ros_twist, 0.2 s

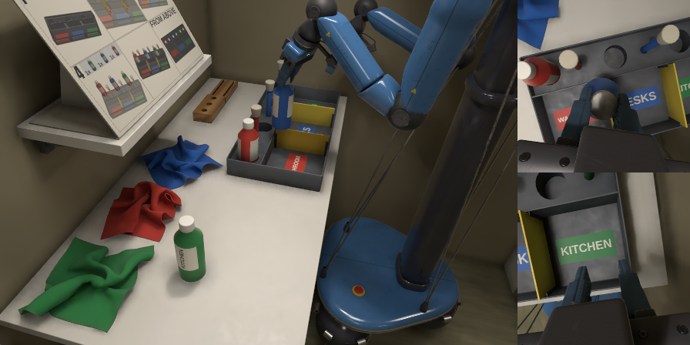R 331 -261 168, 37 0 -93, -1 -100 0, 36. L 440 73 250, 37 -16 -92, -41 -91 0, 30. Base. Camera 275 1080 704, 18 -77 -62, -97 -25 3

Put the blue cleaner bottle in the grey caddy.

right_twist: {linear: {x: 0.000, y: 0.000, z: 0.000}, angular: {x: 0.00, y: 0.00, z: 0.00}}
right_gripper: {position: 0.036}
left_twist: {linear: {x: 0.096, y: -0.152, z: -0.011}, angular: {x: 0.01, y: 0.01, z: -0.53}}
left_gripper: {position: 0.000}
cmd_vel: {linear: {x: 0.000, y: 0.000}, angular: {z: 0.00}}
